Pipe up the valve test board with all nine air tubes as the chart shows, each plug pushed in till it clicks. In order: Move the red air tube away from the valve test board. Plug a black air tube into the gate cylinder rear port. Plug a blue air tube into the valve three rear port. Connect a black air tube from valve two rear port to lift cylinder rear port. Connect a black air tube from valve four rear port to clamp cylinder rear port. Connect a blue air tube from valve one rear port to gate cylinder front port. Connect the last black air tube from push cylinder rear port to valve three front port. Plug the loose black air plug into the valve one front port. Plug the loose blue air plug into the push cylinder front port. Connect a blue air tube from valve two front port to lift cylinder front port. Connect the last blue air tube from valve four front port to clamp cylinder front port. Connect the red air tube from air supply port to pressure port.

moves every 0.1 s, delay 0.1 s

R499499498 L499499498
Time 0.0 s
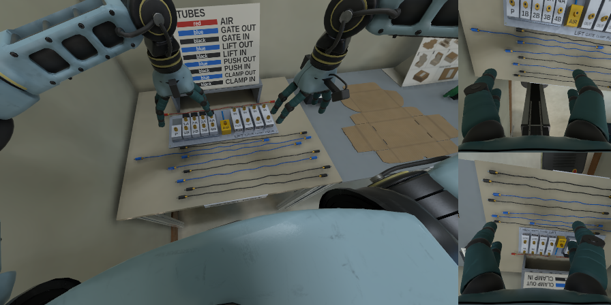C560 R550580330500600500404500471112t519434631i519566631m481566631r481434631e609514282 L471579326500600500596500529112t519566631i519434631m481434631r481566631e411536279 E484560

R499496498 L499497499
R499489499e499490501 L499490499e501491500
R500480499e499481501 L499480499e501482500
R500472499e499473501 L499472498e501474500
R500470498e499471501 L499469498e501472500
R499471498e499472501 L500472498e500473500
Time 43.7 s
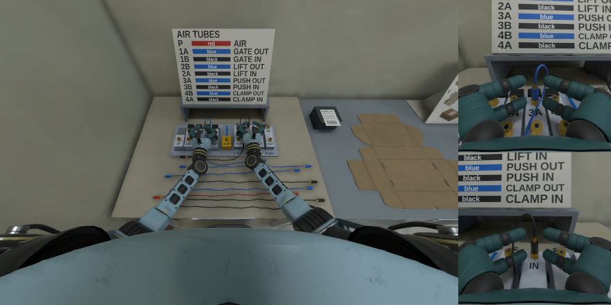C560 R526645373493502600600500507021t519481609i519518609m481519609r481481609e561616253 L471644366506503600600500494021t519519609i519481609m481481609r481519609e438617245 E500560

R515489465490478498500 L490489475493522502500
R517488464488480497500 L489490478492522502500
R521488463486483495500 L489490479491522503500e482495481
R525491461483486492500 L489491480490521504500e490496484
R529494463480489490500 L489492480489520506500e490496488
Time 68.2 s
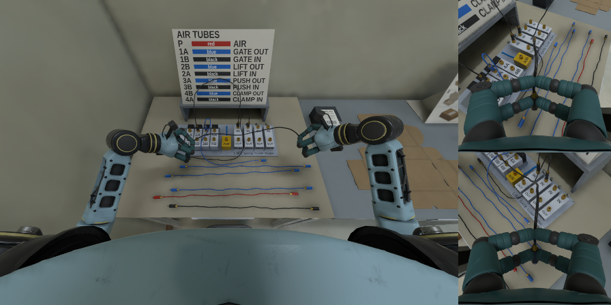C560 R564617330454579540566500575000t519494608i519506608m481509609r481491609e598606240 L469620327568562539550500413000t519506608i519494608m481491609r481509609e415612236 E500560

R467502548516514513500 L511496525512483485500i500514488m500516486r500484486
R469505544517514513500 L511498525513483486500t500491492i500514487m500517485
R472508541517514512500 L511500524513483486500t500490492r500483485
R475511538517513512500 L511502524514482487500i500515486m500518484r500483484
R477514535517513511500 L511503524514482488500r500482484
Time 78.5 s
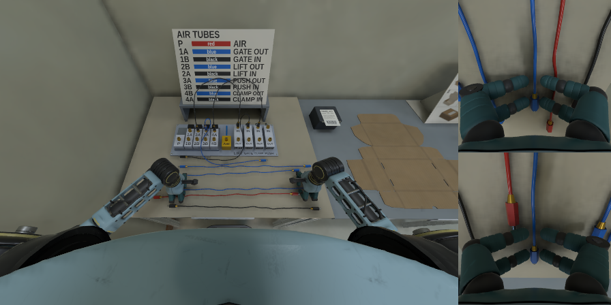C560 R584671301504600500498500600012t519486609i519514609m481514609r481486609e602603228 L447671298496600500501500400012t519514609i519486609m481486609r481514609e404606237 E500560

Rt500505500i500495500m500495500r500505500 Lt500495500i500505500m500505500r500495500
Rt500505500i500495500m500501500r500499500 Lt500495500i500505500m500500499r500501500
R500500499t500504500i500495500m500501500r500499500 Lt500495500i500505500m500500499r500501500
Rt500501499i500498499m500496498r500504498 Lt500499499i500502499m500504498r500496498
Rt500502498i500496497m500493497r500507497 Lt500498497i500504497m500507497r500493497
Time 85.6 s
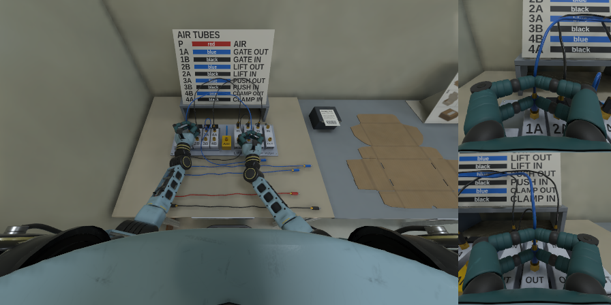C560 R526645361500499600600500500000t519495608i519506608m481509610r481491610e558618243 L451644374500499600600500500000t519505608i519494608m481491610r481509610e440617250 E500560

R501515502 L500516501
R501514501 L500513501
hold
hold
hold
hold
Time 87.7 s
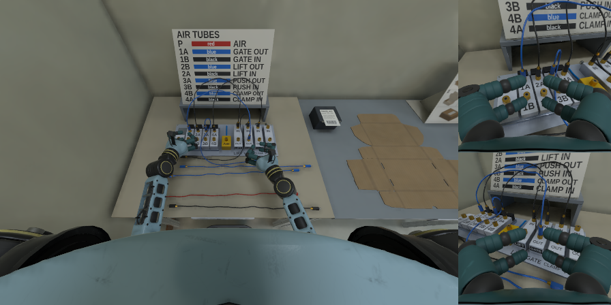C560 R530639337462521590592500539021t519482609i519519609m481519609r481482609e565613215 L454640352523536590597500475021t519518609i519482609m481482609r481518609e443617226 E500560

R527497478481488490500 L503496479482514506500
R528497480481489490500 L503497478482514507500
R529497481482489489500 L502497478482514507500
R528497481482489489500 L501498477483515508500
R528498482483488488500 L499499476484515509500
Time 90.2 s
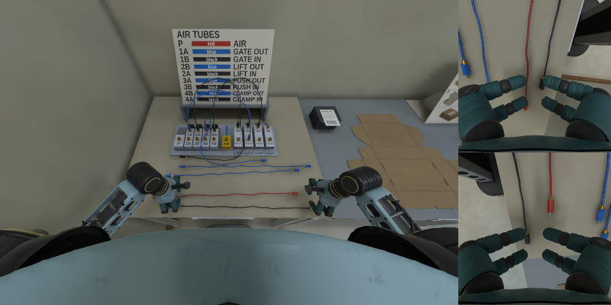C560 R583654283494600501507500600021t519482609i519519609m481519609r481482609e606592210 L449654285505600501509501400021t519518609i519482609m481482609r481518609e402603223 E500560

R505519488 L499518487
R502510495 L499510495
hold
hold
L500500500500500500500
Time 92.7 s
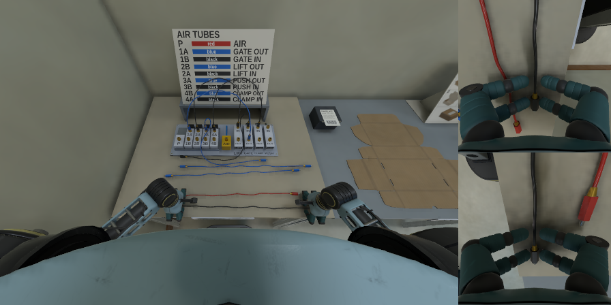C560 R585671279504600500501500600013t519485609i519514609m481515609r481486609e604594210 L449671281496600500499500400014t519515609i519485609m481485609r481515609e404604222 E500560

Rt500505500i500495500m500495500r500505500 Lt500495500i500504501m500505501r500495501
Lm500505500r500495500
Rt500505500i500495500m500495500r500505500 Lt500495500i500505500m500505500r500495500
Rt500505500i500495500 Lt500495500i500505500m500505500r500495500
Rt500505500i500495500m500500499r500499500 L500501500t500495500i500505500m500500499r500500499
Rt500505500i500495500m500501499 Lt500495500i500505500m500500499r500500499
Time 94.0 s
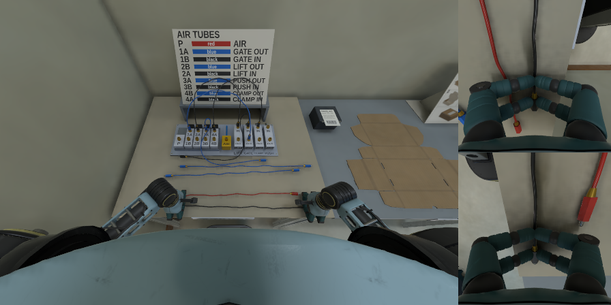C560 R585671279504600500501500600000t519493609i519507609m481510609r481490609e604594210 L449671281496600500499500400000t519506609i519493609m481490609r481510609e404604222 E500560

R500489500 L500489500
R500478501500502503500m500494497r500506497 L500478501500500497500
R500469503501503506500i500496497 L501469503500500494500
R501457508501506511500t500503498i500495497m500493496r500507496e502494494 L503459509500497488500
R500448515501509515500t500504497i500494496m500493495r500507495 L506454516500494484500
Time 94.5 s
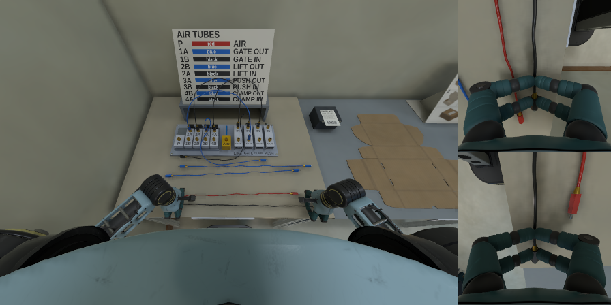C560 R585664280500600500504500600000t519494609i519507609m481510610r481491610e605592209 L449664282500600501499501400000t519506608i519493609m481490610r481510610e402602222 E500560

R500445521501511517500m500492495r500508495 L508455522500490481500
R498447526502512518500i500493495m500491494r500508494 L510460527501488480500
R497452530503513519500r500509494 L512467529502486481500
R495455534504514519500t500505496i500492494m500490493r500510493 L513473531503485481500
R494458537505514518500 L513477532503484482500
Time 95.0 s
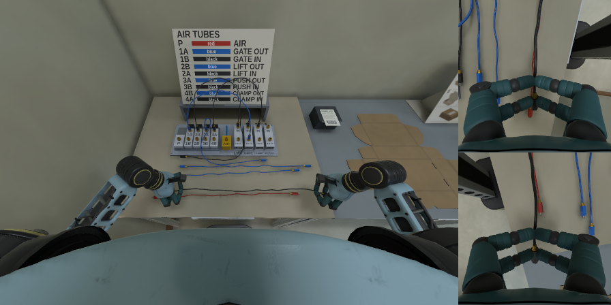C560 R584642290476597505520500598000t519494609i519506609m481510610r481491610e605593210 L453647292526597504514500401000t519506608i519493609m481490610r481510610e402602223 E500560

R491460540505515517500t500506496i500491494m500489492r500511492 L513480533504484483500
R489463543506516516500t500506495i500491493m500489491r500511491 L513483534505483484500
R486465545506517515500i500490492m500488491r500512491 L514485535506483484500
R483468548507518514500t500507494m500487490r500513490 L513488535507483484500
R481471550507519513500i500489491 L513489535508483485500
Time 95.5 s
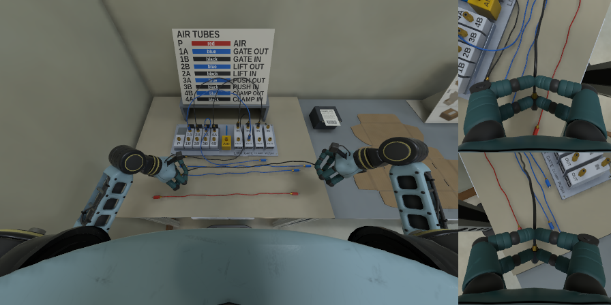C560 R579626307457588520542500591000t519494609i519506609m481509610r481491610e605599222 L459639306546587518538500407000t519506608i519493609m481490610r481510610e409608226 E500560

R478475552507519512500t500508494m500486489r500514489 L513491535509483485500
R476479553508520511500i500488490 L513492535509483485500
R474484553509520510500t500508493m500485488r500515488 L512494535510483485500
R474489553510520509500t500509493i500487489m500485487r500515487 L511496534511484486500
R473494551510520509500m500484487r500516487 L510497532512484486500
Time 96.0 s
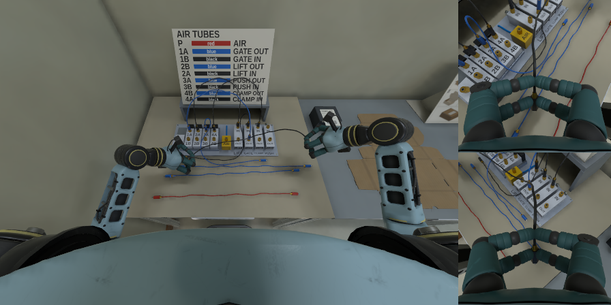C560 R570617330452578540565501576000t519494609i519506608m481509610r481491610e601604236 L465635322556573540558499419000t519506608i519494609m481490610r481510610e419612227 E500560

R474497548511519509500t500509492i500486488m500484486r500516486 L509497530513484487500t500498499
R475502544512519509500t500510492m500483486 L508498528513484487500
R477505541514518509500t500510491i500485487m500483485r500517485 L507499527514484487500
R480509537514518509500i500485486r500518484 L506500525515485488500
R482511534515517508500t500511491m500482484 L505501523516485488500
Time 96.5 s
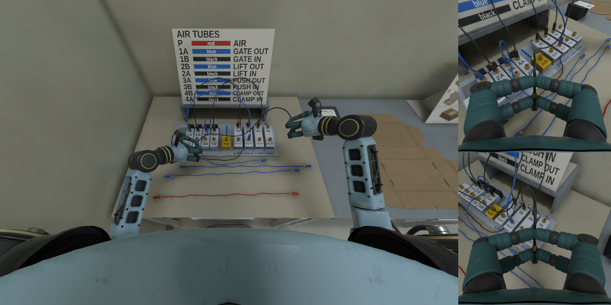C560 R560617350456564563583501556000t519494609i519506608m481509610r481491610e591610244 L469634336557552564575499434000t519506608i519494609m481490610r481510610e430615225 E500560

R484513530516517508500t500511490i500484485m500482483r500518483 L505501521516485490500t500499500i500501499m500504498r500496498
R486515527517517507500 L505501520516484490500
R488517525517516506500 L504501518516483491500
R490518523518516506500 L504502517516483492500m500504497
R491519521518515505500 L503502516515482493500r500496497
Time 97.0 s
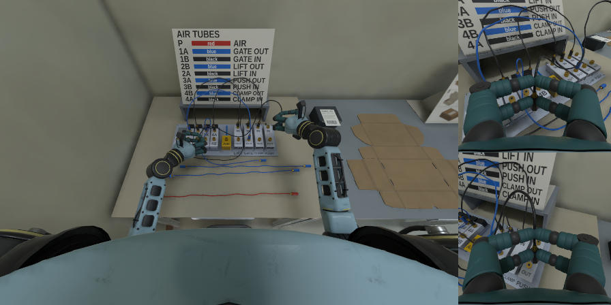C560 R554622364468543584593501536000t519494609i519506608m481509610r481491610e576616243 L471633346547527584588500452000t519506609i519493609m481490610r481510610e439616223 E500560

R492520519518515504500 L504503516514482494500
R494521518518515503500 L503504516513480495500
R495523518518516503500 L503506515512479497500
R496525519519516502500 L503509516510478498500t500500499
R497527519518515502500 L503512517508478499500
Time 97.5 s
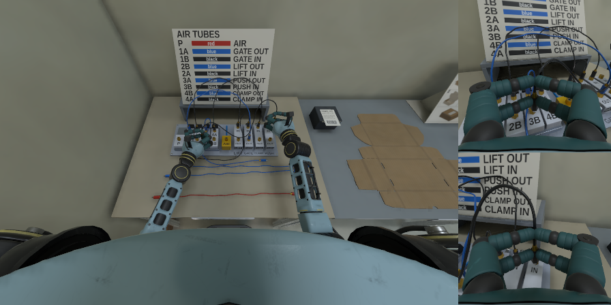C560 R552630373485518597599501515000t519494609i519506608m481509610r481491610e563617243 L472634353523507597597500477000t519506609i519493609m481490610r481510610e440617226 E500560

R499526518515512501500 L503514518506481500500
R500524516511509500500 L504514517504485500500t500499500
R500516510507506499500 L503510512t500497499i500504498m500506496r500494496
Lt500497498i500504497m500507495r500493495
R499502500 Lt500497498i500505497m500508495
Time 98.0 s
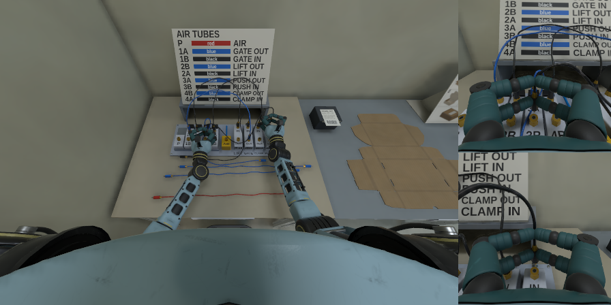C560 R552639380499500600600500501000t519494609i519506608m481509610r481491610e560616252 L472639360500500600600500500000t519506608i519494608m481490610r481509610e444617236 E500560

Li500505496m500508494r500492494
R500499499 Lt500497498i500506496m500509494r500491494
L500500499t500496497m500509493r500491493
Li500506495m500510493r500490493
Li500507495
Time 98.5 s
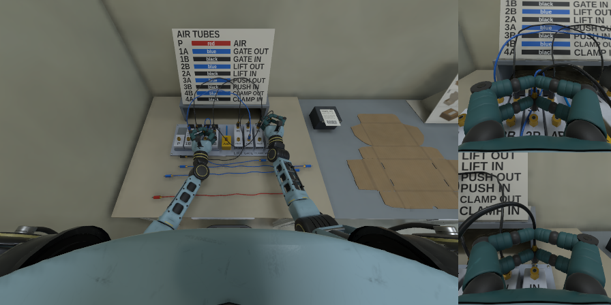C560 R552640380500500600600500500000t519494609i519506608m481509610r481491610e560616253 L472640361500500600600500500000t519506608i519494608m481490610r481509610e445618237 E500560

R500499498 Lt500495497m500511492r500489492
L500499498t500495496i500508494m500512491r500488491
hold
R500499499 Lt500494496i500509493m500513490r500487490
Lt500494496
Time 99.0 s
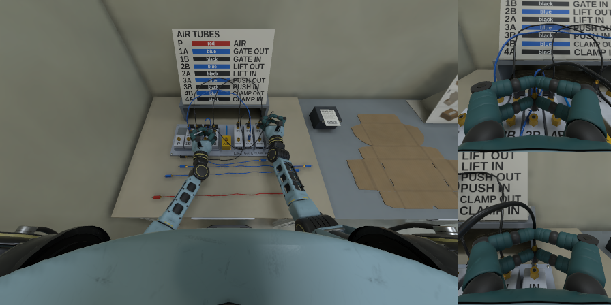C560 R552640380500500600600500500000t519494609i519506608m481509610r481491610e560616253 L472640360500500600600500500000t519505608i519494608m481490610r481509610e445618237 E500560

Lt500494495i500510492m500514489r500486489
Lt500494495m500515488r500486488
R500500499 L499501499t500493495i500511491r500485488
R499505498 L499506498i500511490m500516487r500485487
R499509497 L498510497t500493494i500512490r500484487
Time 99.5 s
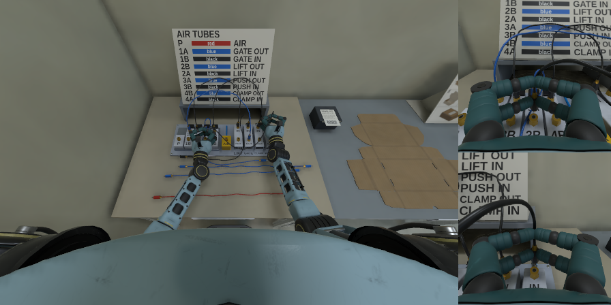C560 R552640380500500600600500500000t519494609i519506608m481509610r481491610e560616253 L472640360500500600600500500000t519505607i519495608m481491610r481509610e445618237 E500560

R499510497 L499510497t500492494i500512489m500517486r500484486
R500509498 L498509498i500513489m500517485r500483485
R500508499 L499508499t500492494
R500508499 L499508499t500491493i500514488m500518484r500482484
L500507499i500514487
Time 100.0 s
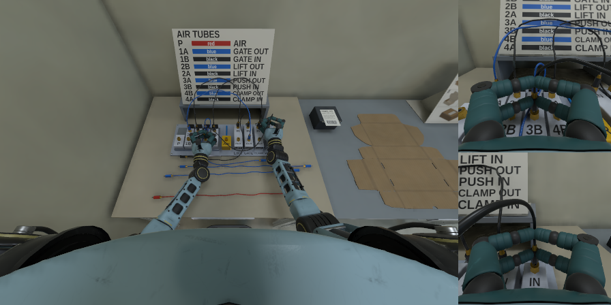C560 R551643380500500600600500500000t519494609i519506608m481509610r481491610e561616254 L472643360500499600600500500000t519505607i519495607m481491610r481509610e443618239 E500560

Lt500491492m500519483r500481483
R500504500
hold
hold
hold
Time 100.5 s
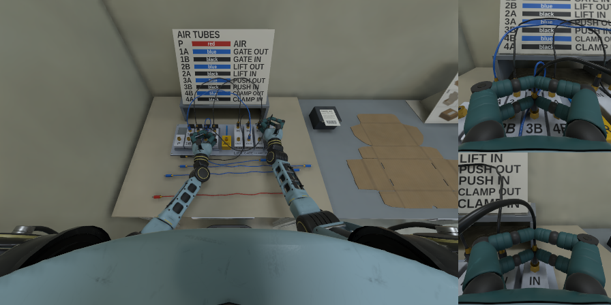C560 R552644380500499600600500500000t519494609i519506608m481509610r481491610e562615256 L472644361500499600600500500000t519505607i519495607m481491610r481509610e443618241 E500560

hold
R500508501 L500509500
R499512502 L500513501
R499515502 L500516502
R500516502 L500515503
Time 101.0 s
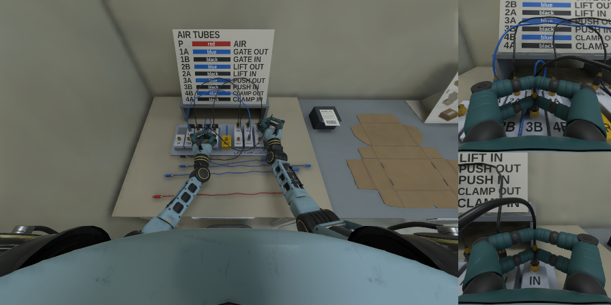C560 R551645381500499600600500500000t519494609i519506608m481509610r481491610e562615257 L472645361500499600600500500000t519505607i519495607m481491610r481509610e443618242 E500560

R500513502 L500513501
hold
hold
Lm500519482r500481482
hold
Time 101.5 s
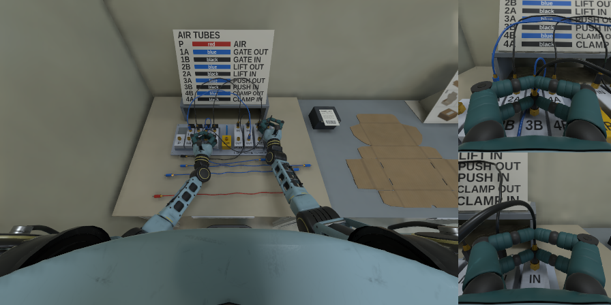C560 R552646382500499600600500500000t519494609i519506608m481509610r481491610e562615260 L472646362500499600600500500000t519505607i519495607m481491610r481509610e443618245 E500560

hold
R500506501t500509491i500487487m500484485r500516485 L500505501t500493494i500512489m500517484r500483484
R500500501t500501496i500496494m500493492r500507492 L500501501t500501498i500503495m500507491r500492491
R500499501t500491500i500508500m500505498r500495498 L500500501t500510501i500491500m500495497r500505497
R500499499t500489501i500513502m500509500r500491500 L500500498t500513502i500487502m500491499r500509499e497499497
R500498488500499500500t500489502i500513503m500510501r500490501 L499497486t500513503m500490501r500510501e493499488
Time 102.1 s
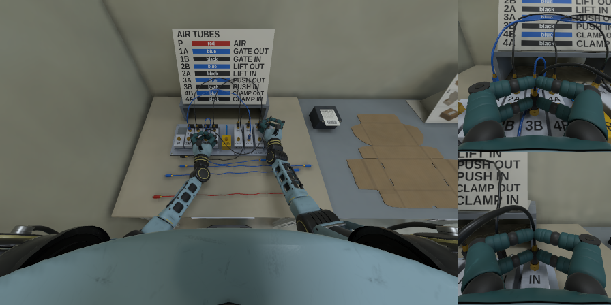C560 R552646380500501600600500500003t519489608i519508607m481511608r481489608e562615256 L472646361500500600600500500003t519510607i519491607m481489608r481511608e443617241 E500560

R500494476500497500500t500494501i500508501r500492501 L498493473500503500500t500507502m500493501r500507501
R503489468498492500500m500503500r500497500 L493487468499509500500t500502501m500497501r500503501
R505484469496486500500i500501500 L488483472498517500500t500499500
R507484477493482499500r500501500 L483483486496522501500
R507486486490481499500 L481486498494524502500
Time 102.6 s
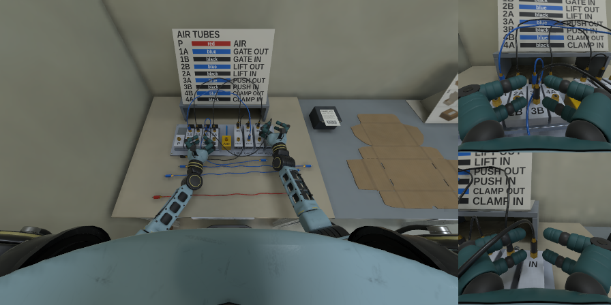C560 R553642371490504599600500510022t519481609i519519609m481519609r481481609e567617246 L470643352512502599599500488021t519519609i519482609m481481609r481519609e435617232 E500560

R508488493488482497500 L478489507492523503500r500499500
R508489496486483497500 L476490510490522503500
R508490497485484495500 L474491510488520505500
R507490496484486494500 L474492509486519506500
R506491495482489493500 L475493506483516509500e463476519
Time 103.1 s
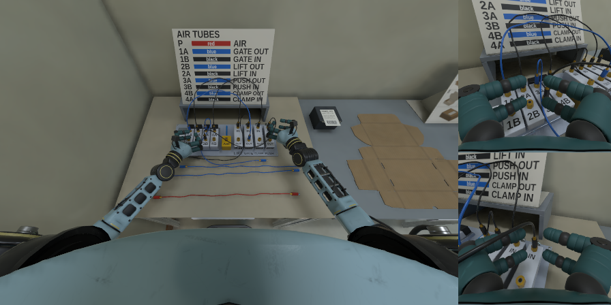C560 R555638368467523592594500534022t519481609i519519609m481519609r481482609e591610245 L461639353542516589591500458020t519518609i519482609m481481609r481518609e411610236 E500560

R504492494481492493500 L475494504482513510500e478484512
R502493492480495492500 L477496500480509512500e492494505
R500494490480497491500 L479498497480505513500e494495507
R497496487480500491500 L482501494479500514500
R494499485480503491500 L483503493479497514500
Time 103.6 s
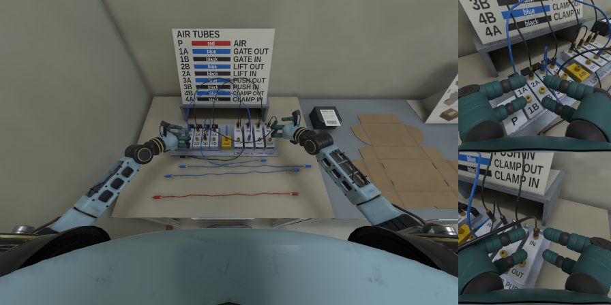C560 R556636365464550578591500542022t519481609i519519609m481519609r481482609e602602250 L452638354550546574583500444020t519518609i519482609m481481609r481518609e400603241 E500560

R492501482481505492500 L486505492480493513500
R491503480481507492500 L488506491481490512500
R489506477481509493500 L491508490481487511500
R487509476481511494500 L493510489482486510500
R486513475482512494500 L495513489482484508500
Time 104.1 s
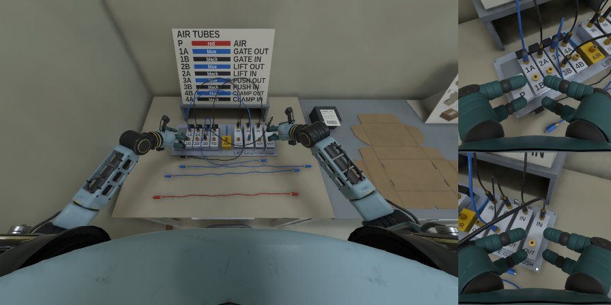C560 R553638357477573564594500534022t519481609i519519609m481519609r481482609e599604252 L446641350531573561589500455020t519518609i519482609m481481609r481518609e401603245 E500560

R484516475483513495500 L497516490483483507500
R483521474483513496500e480509508 L498518491483482506500
R483525474484514497500 L499520492484482505500
R484532475484515497500 L500524492485481504500
R485537476485515498500 L500528493486481503500
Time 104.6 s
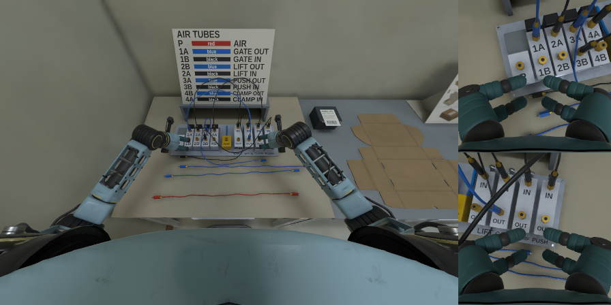C560 R547646346492588547599500516022t519481609i519519609m481519609r481482609e592608255 L444649346511588547598500478020t519518609i519482609m481481609r481518609e408607250 E500560

R488537482488512499500 L501530494488484502500
R492533488491509499500 L500529496491488501500
R496522494 L501520497494493501500
hold
R500503498
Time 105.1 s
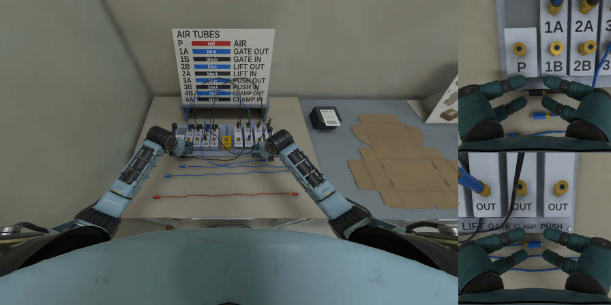C560 R543660340500594534600500501022t519481609i519519609m481519609r481482609e583611255 L444660344501594534600500497020t519518609i519482609m481481609r481518609e416610254 E500560

hold
hold
hold
L500509499
L501517499501499500500
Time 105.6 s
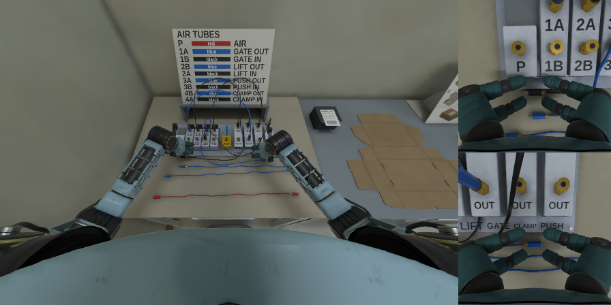C560 R543660340500594534600500501022t519481609i519519609m481519609r481482609e583611255 L444661344501594534600500497020t519518609i519482609m481481609r481518609e416610254 E500560

L501520499
L500519498500499500500i500499501
L500519499
L498520500t500504504i500497504
L494519500
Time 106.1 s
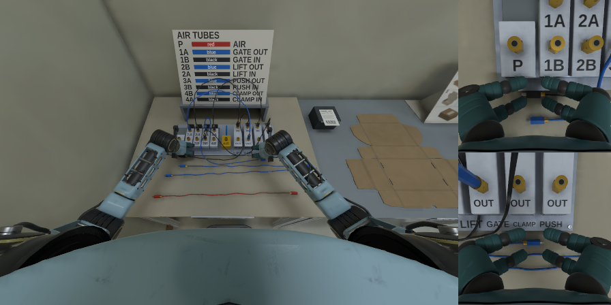C560 R543660341500594535600500501022t519481609i519519609m481519609r481482609e582612258 L444664346501593537600500498016t519515606i519484606m481481609r481518609e417611255 E500560

L488519501t500506505i500496505
L499502503499500500500i500496506m500501500
Lt500506505i500495506
L503499506t500502502i500496504
hold
